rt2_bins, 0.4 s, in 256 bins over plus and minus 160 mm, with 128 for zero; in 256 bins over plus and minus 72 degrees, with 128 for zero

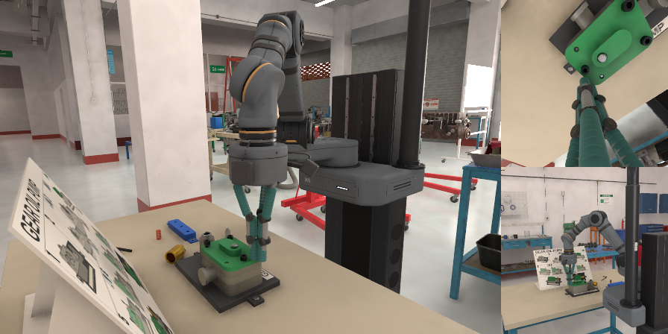R 517 203 881, 1 0 -100, 1 -100 0, 2. Base. Camera 815 610 1139, -56 -80 -19, -82 58 -3

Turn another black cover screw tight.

0 141 122 129 128 128 128 255 128 128 128
